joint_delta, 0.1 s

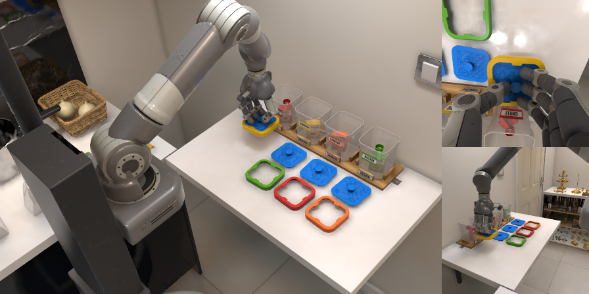R joints 15 51 34 95 -52 52 -70, 636 98 117, 1 0 -100, -5 100 0, 18, tips 0 -20 175, 30 16 177, 0 21 178, -30 14 177. Torso joints 907. Camera -301 -829 1193, 46 58 -67, 71 -70 -11

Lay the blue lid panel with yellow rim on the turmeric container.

R511474513491514541466485t500506498i500500500m500493498r500500500
